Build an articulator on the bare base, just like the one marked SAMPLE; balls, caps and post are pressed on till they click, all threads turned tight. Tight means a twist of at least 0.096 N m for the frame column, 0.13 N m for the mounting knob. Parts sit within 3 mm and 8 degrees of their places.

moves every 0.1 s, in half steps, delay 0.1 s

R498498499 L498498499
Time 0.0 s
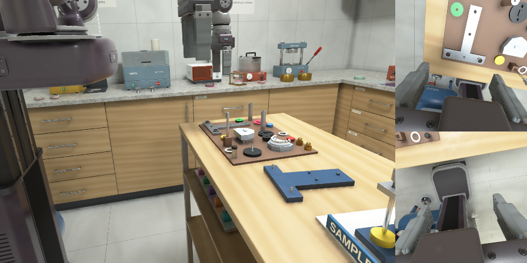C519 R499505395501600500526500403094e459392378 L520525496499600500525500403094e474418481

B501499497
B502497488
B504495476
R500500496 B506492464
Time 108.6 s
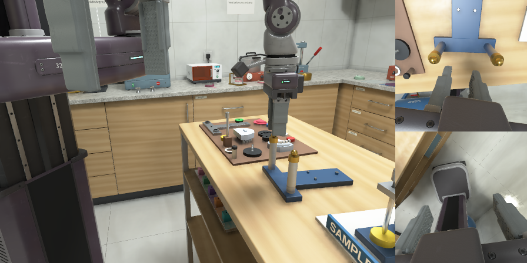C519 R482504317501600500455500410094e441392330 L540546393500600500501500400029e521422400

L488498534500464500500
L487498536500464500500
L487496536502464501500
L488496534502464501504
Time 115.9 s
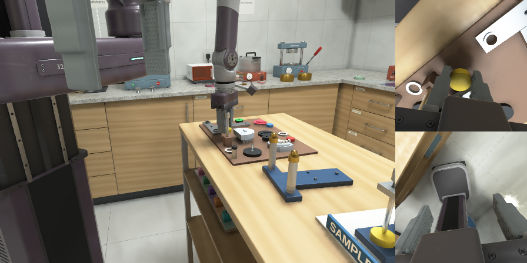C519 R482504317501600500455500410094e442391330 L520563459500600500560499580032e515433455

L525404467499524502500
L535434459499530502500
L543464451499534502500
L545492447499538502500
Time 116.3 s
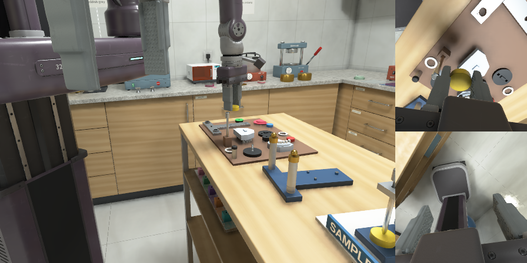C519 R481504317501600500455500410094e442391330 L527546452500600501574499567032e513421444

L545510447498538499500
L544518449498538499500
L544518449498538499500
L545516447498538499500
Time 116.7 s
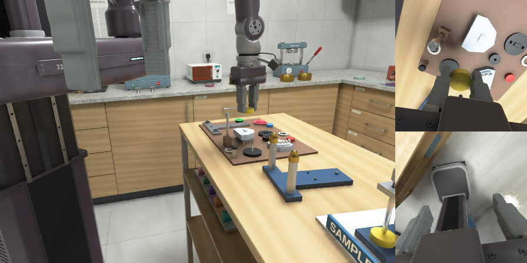C519 R482504317501600500455500410094e442391330 L537549441499600500590500543032e520425435

L545516447498538499500
L544518449501538498500
L542518448501538498500
L543518447498536499500
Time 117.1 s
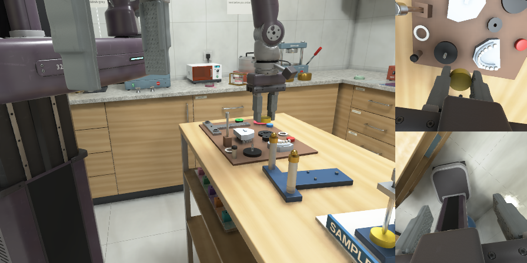C519 R482504317501600500455500410094e442391330 L547553430500600501599500516032e525430427

L545518447498538499500
L544516449498538499500
L541516450498538499500
L544518449499538497500
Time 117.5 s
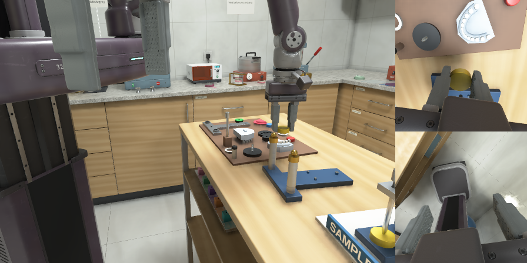C519 R482504317501600500455500410094e442391330 L557557419499600500599501488032e530436419

L544518449501538498500
L544518449500538500500
L542518448498536499500
L544518449498536499500
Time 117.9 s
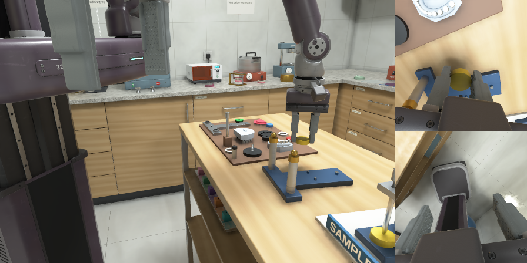C519 R482504317501600500455500410094e442391330 L566561409499600501593501463032e532442413

L543516451499538497500
L540518452499536497500
L539520456498534499500
L530520465500526500500
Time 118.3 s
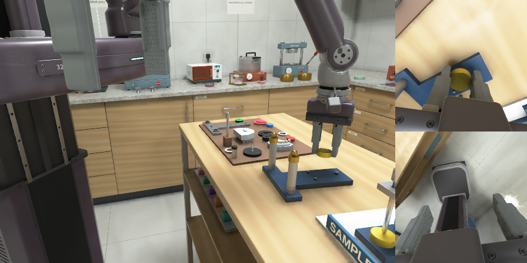C519 R482504317501600500455500410094e442391330 L577566397500600500578501437032e536454406

L518518477501518498500
L507510490
L499502497
hold
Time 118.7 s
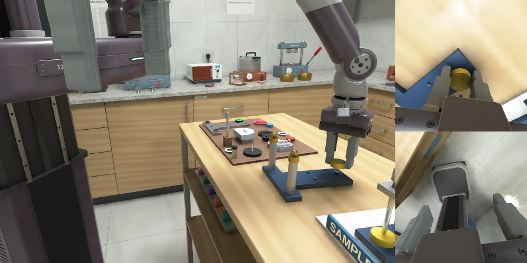C519 R482505317501600500455500410094e442391330 L580569393500600501570501429032e536458404

hold
hold
hold
L500498500
L499498502
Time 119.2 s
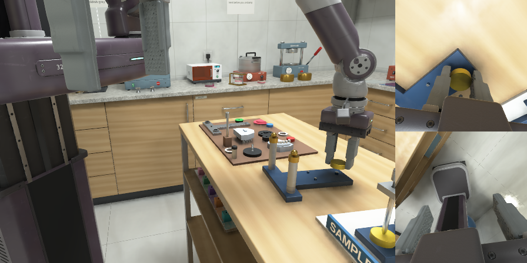C519 R482505317501600500455500410094e442391330 L580569393500600500570500429032e536459404

hold
hold
hold
L498500499
L498506499
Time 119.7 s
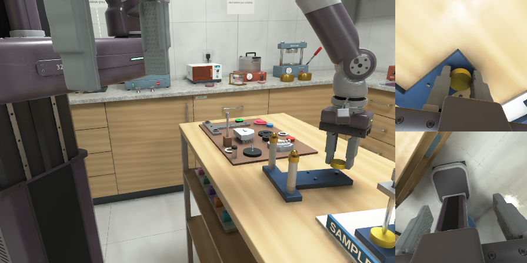C519 R482504317501600500455500410094e442391330 L580569393500600500570500429032e537459404

L496508498
L496508498
L497508501
L497508501
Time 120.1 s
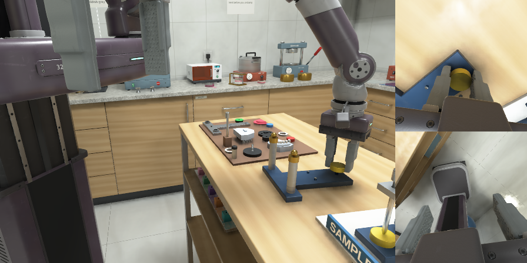C519 R482504317501600500455500410094e442391330 L580572393500600501570501429032e537461404

L497506501
L498506499
L498506499
L498508499
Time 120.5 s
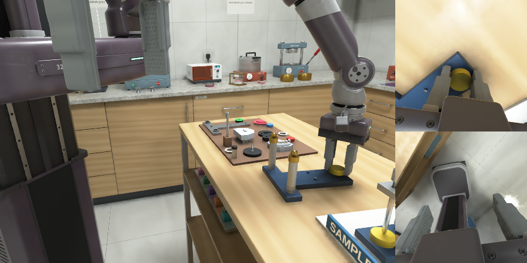C519 R482504317501600500455500410094e442391330 L580574393500600500570500429032e537463404

L498508499
L497504501
L497498501
hold
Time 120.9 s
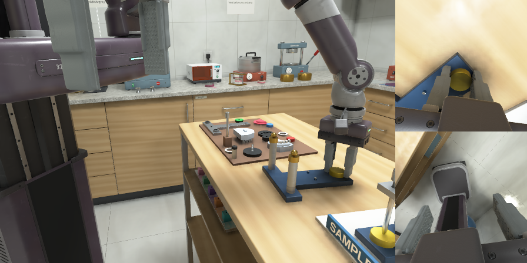C519 R482504317501600500455500410094e442391330 L580575393500600500570500429032e537463404

hold
hold
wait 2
L498498499500500500512
hold
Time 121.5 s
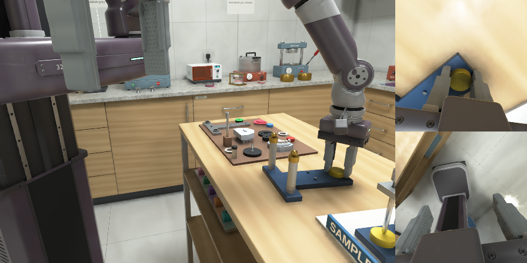C519 R482504317501600500455500410094e442391330 L580575393500600500570500429032e537463404

hold
hold
L498494504498502499500
L497476507498506499500
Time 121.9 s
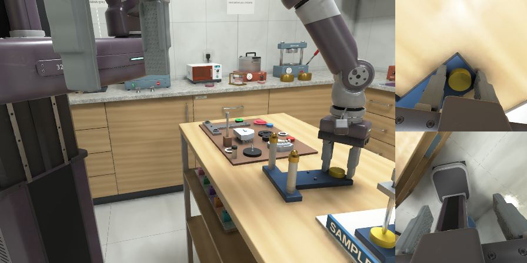C519 R482504317501600500455500410094e442391330 L580574393500600500570500429044e537463404

L493460517500510500500
L486462531502520501503
L483474545502530501504
L481484553500536500500
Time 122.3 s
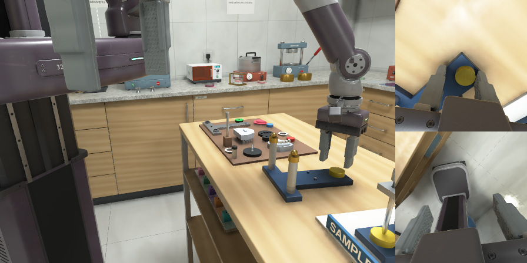C519 R482505317501600500455500410094e442391330 L579568398500600500561500421048e536454408

L481490555500536500500
L481490555502536501500
L481490555502536501504
L481492555500536500500
